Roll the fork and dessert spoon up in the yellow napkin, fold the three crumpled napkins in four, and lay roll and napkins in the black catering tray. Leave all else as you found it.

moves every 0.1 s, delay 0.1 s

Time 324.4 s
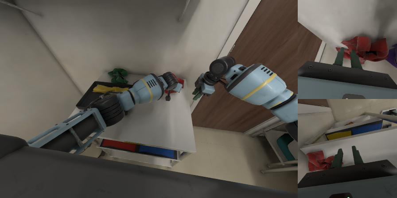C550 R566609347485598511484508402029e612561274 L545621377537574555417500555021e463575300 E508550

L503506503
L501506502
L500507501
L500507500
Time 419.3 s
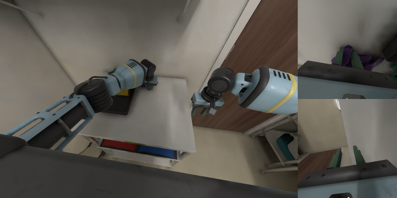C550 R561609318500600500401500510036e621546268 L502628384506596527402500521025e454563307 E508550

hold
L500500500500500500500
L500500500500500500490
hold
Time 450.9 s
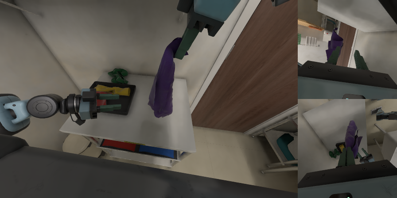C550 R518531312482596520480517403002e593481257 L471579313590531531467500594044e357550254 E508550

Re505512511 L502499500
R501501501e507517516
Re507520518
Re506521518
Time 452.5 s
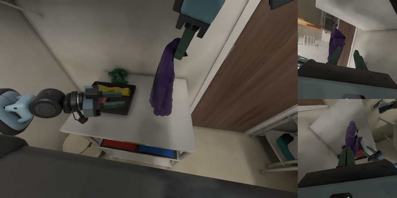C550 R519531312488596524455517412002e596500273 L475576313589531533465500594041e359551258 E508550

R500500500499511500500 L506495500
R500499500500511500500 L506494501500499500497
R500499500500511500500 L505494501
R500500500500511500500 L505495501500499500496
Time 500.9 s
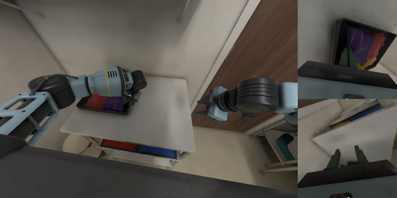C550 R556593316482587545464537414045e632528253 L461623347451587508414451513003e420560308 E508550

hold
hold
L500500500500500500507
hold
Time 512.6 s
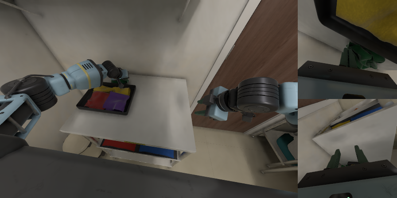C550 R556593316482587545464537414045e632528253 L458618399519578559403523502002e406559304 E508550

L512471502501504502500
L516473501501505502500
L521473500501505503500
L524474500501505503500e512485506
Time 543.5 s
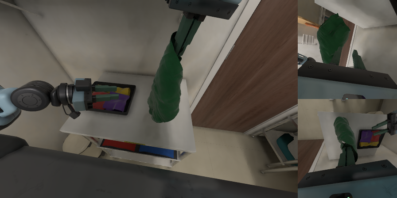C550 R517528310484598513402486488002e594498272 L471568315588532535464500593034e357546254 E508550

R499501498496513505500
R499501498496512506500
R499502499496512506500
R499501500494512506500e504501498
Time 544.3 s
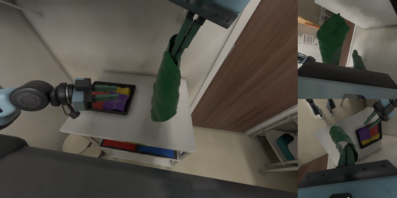C550 R515529309471596504409471528002e597499272 L471568314589531535464500593034e357546254 E508550

R499502498489507506500 L500500500
R499501497489508505500
R498501498489508505500
R498502498489507505500
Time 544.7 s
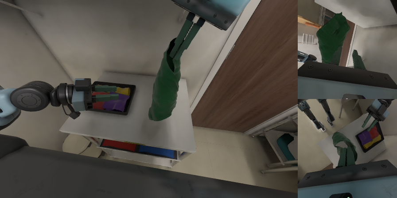C550 R515530308463593492415470543002e598503273 L471568314589531535464500593034e357546254 E508550

R498502498489507505500e503506502
R498501498489507505500
R498501498489507506500
R498502499488508506500
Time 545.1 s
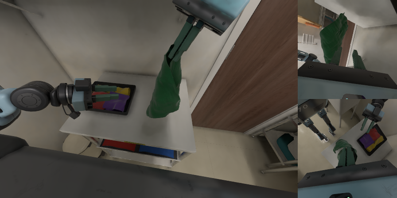C550 R514530307455587481423472557002e600506275 L471568315589531535464500593034e357546254 E508550

R499501499488508505500
R499501499489507505500
R498501498489507505500
R498502498489507505500
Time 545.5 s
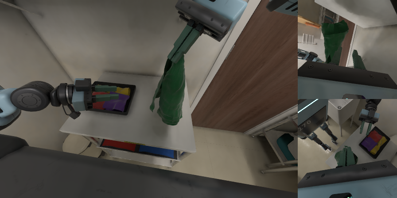C550 R513531307445579472432478570002e602511276 L471568315589531535464500593034e357546254 E508550

R498502499489507505500e507518503
R498501500489508506500e507523505
R498501500489508506500e508524505
R499501499489507505500e505522504
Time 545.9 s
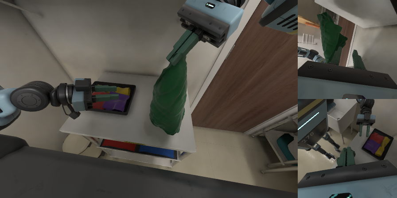C550 R512531306436569466442485580002e605518277 L471568314589531535464500593034e357546254 E508550

R499502499489507505500e505521503
R498502500490507505500
R499501500491506504500e504515501
R499501499493504503500e502515502
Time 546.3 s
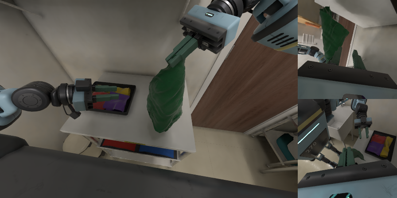C550 R512532306428559463451494587002e607527278 L471568315589531535464500593034e357546254 E508550

R499501500496503502500
R500500500498501501500e500506501
Re500505501
hold
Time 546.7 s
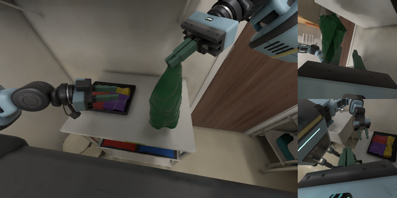C550 R512533306424553463456500590002e608532278 L471569315589531535464500593034e357546254 E508550

hold
hold
hold
hold
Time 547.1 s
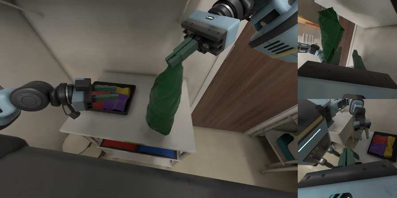C550 R512532306424553462455500590002e608532278 L471568314589531535464500593034e357546254 E508550

hold
hold
hold
hold
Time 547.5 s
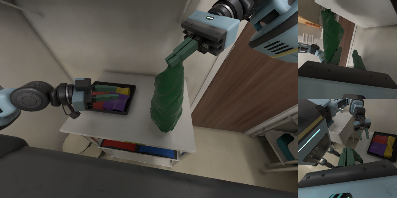C550 R512532306424553462455500590002e608532278 L471568314589531535464500593034e357546254 E508550

hold
hold
hold
hold
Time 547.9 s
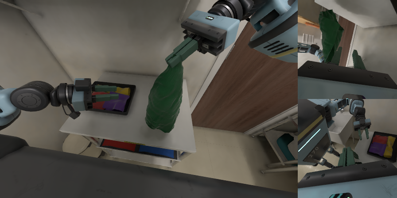C550 R512532306424553462455500590002e608532278 L471568314589531535464500593034e357546254 E508550

hold
hold
hold
hold
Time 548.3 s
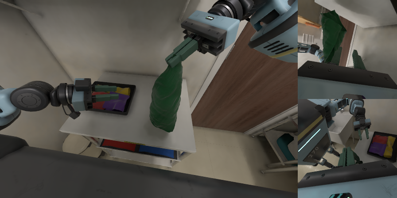C550 R512532306424553462455500590002e608532278 L471568314589531535464500593034e357546254 E508550

hold
hold
hold
hold
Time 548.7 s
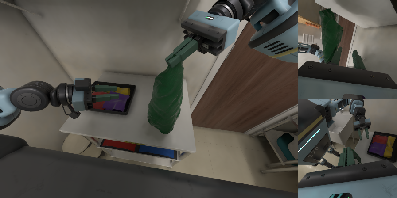C550 R512532306424553462455500590002e608532278 L471568314589531535464500593034e357546254 E508550

hold
hold
hold
hold
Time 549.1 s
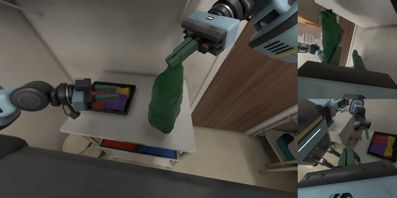C550 R512532306424553462455500590002e608532278 L471568314589531535464500593034e357546254 E508550

hold
hold
hold
hold
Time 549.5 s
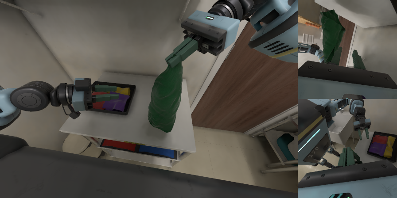C550 R512532306424553462455500590002e608532278 L471568314589531535464500593034e357546254 E508550

hold
hold
hold
hold
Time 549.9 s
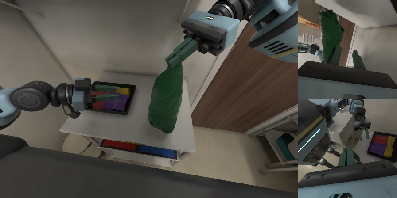C550 R512532306424553462455500590002e608532278 L471568314589531535464500593034e357546254 E508550

hold
hold
hold
hold
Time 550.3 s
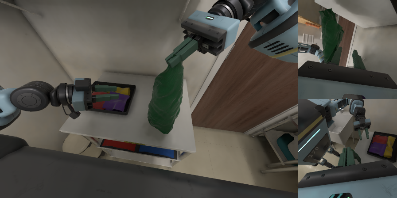C550 R512532306424553462455500590002e608532278 L471568314589531535464500593034e357546254 E508550

hold
hold
hold
hold
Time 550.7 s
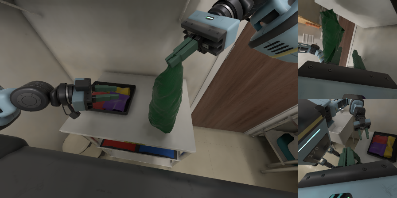C550 R512532306424553462455500590002e608532278 L471568314589531535464500593034e357546254 E508550

hold
hold
hold
hold
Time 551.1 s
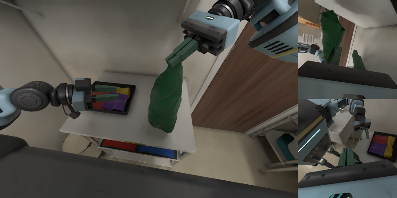C550 R512532306424553462455500590002e608532278 L471568314589531535464500593034e357546254 E508550

hold
hold
hold
hold
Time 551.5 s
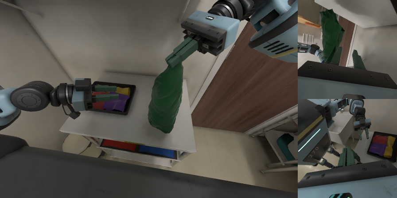C550 R512532306424553462455500590002e608532278 L471568314589531535464500593034e357546254 E508550

hold
hold
hold
R500501501501500498500 L501501500
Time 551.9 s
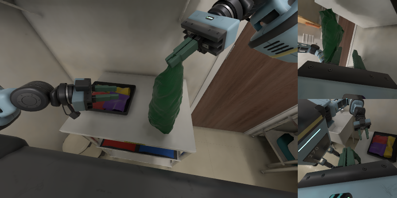C550 R512532306424553462455500590002e608532278 L471568314589531535464500593034e357546254 E508550

R500501503502500496500 L502502500
R500501505503500494500 L504503499
R501502506504500493500 L506504499500501501500
R502502507505499491500 L507505500
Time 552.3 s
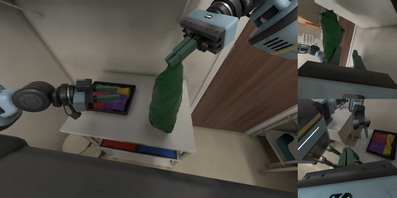C550 R512533307427558464455500589002e607529279 L471569314589531535464500593034e357546255 E508550

R502502510506499489500 L507506501
R499500502500500500500 L499501501
R500501501
hold
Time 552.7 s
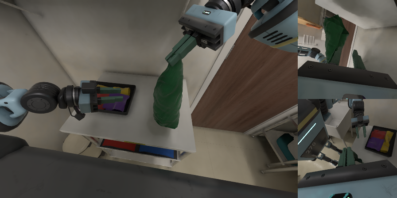C550 R512533308431564466455499589002e605527280 L474570314589531534464500593034e358547258 E508550

hold
hold
L500500501
hold
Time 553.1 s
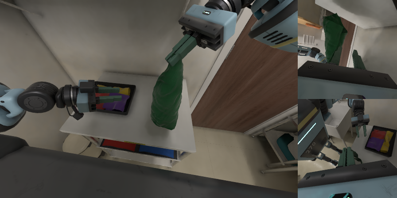C550 R512533308431564466455499589002e605527280 L473570314589532534464500593034e358547257 E508550

hold
hold
hold
hold
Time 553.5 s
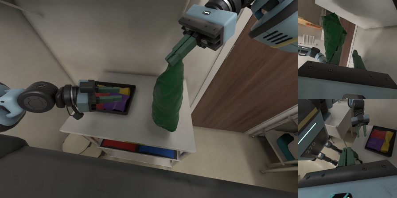C550 R512533308431564466455499589002e605527280 L473570314589532534464500593034e358547257 E508550

hold
hold
hold
hold
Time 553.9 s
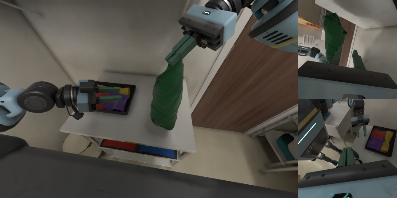C550 R512533308431564466455499589002e605527280 L473570314589532534464499593034e358547257 E508550

hold
hold
hold
hold
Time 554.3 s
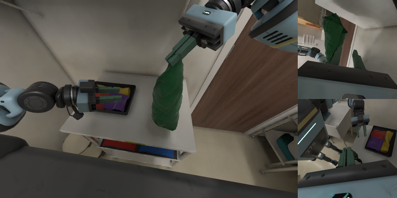C550 R512533308431564466455499589002e605527280 L473570314589532534464499593034e358547257 E508550

hold
hold
hold
hold
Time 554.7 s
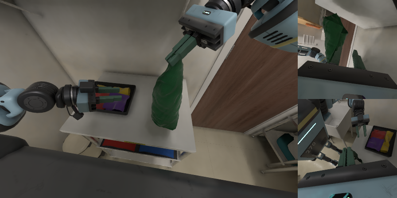C550 R512533308431564466455499589002e605527280 L473570314589532534464499593034e358547257 E508550

hold
hold
hold
hold
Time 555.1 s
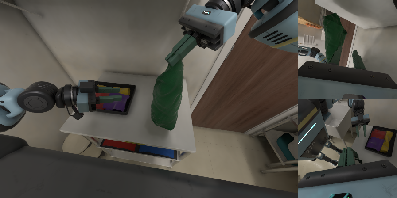C550 R512533308431564466455499589002e605527280 L473570314589532534464499593034e358547257 E508550

hold
hold
hold
hold
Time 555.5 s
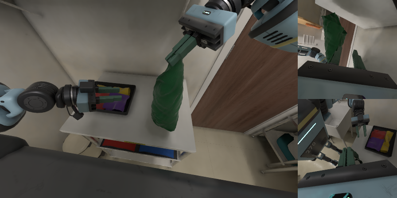C550 R512533308431564466455499589002e605527280 L473570314589532534464499593034e358547257 E508550

hold
hold
hold
hold
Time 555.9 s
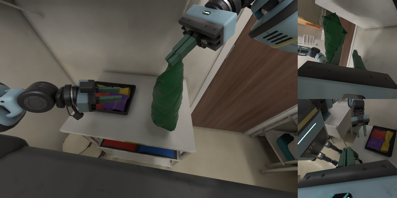C550 R512533308431564466455499589002e605527280 L473570314589532534464499593034e358547257 E508550

hold
hold
hold
hold
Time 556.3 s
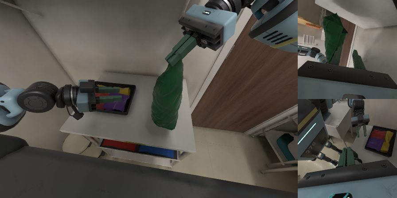C550 R512533308431564466455499589002e605527280 L473570314589532534464499593034e358547257 E508550

hold
hold
hold
hold
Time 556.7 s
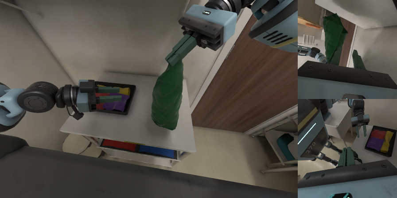C550 R512533308431564466455499589002e605527280 L473570314589532534464499593034e358547257 E508550

hold
hold
hold
hold
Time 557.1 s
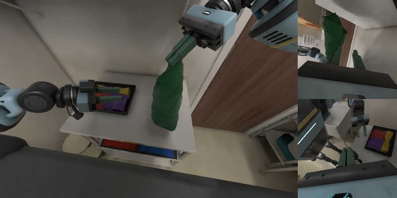C550 R512533308431564466455499589002e605527280 L473570314589532534464499593034e358547257 E508550

hold
hold
hold
hold
R499502498500500498500 L500501501
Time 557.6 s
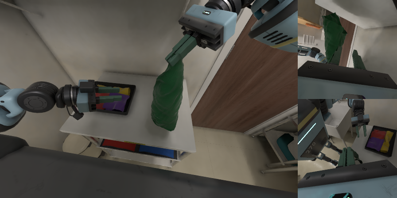C550 R512533308431564466455499589002e605527280 L473570314589532534464499593034e358547257 E508550

R499503493501500496500
R498503488502499494500 L501502501
R498503486503499492500 L501503500500500499497
R499503489504499491500 L502504499
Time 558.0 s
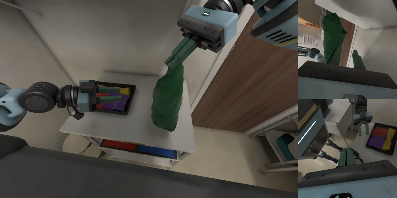C550 R512534304436569467454500589002e605525279 L473570314589531534464500593033e358547257 E508550

R500503495505498490500 L502504500
R502502501506498489500 L503504500
R502501506506499489500 L504505500
R503501508506499489500 L505505499500500501500
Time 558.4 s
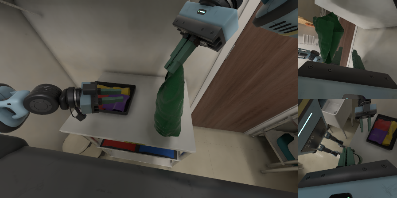C550 R512535303448581472452500588002e603519279 L474572314589531534464500593031e359548258 E508550

R503501510506499489500 L506505499
R503501511506499489500 L506505500499501501500
R503501512506498489500 L506506500
R504501512506498489500 L507506500
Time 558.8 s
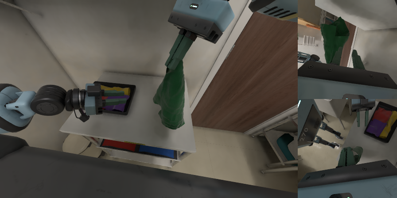C550 R513536307463590479450500587002e597513280 L477574314589532533465500594031e360549261 E508550

R504501512506499489500 L508505499
R504500512506499489500 L508505499
R503501512506499489500e485486499 L509506499500501501500
R503501512507499489500 L510507499
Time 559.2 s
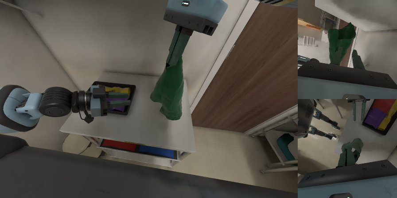C550 R515536313479597486448501586002e590508281 L480577314589532533465500594031e361551264 E508550

R504500513507499489500 L510507499
R504500513507499490500 L511507498
R504500513507499490500 L513507498500500500497
R504501514506499489500 L514507498500501501500
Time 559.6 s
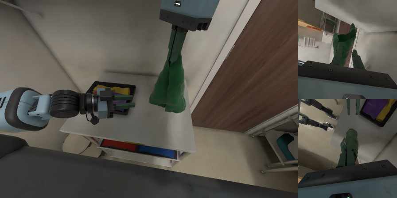C550 R516536318494600497447500585002e584503280 L485580313589533532466500594031e364555268 E508550

R503501515506499490500 L514507499
R503500514506499491500 L513507499
R503500511506499492500 L512506498499500500500
R503500508504500493500 L509505498
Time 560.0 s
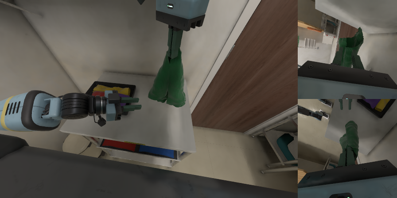C550 R518537324509599506446500584002e577501280 L491583313589534531467500594028e368561273 E508550

R502500506503500495500 L506503499
L503502500
R500500501
hold
